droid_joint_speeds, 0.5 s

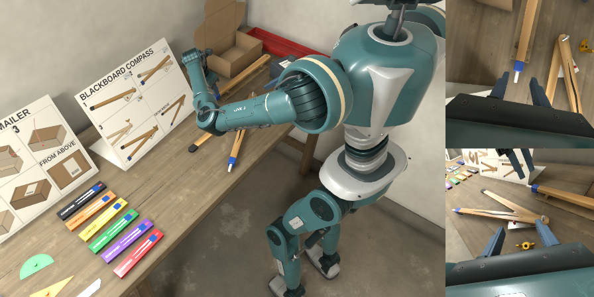R joints 25 43 -58 108 -119 27 -21, 431 -38 82, 40 77 -50, 89 -46 0, 64. L joints 49 22 -42 65 -115 80 -53, 581 138 85, 10 -42 -90, -97 -24 1, 44. Torso joints 462. Base. Camera -357 776 976, 54 -40 -74, -59 -80 0

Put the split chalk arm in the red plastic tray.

[0.50, -0.19, -0.20, -0.23, 0.63, 0.60, -0.58, 0.59, 0.00, 0.00, 0.00, 0.00, 0.00, 0.00, 0.00, 0.60, 0.000, 0.000, 0.000, 0.000]
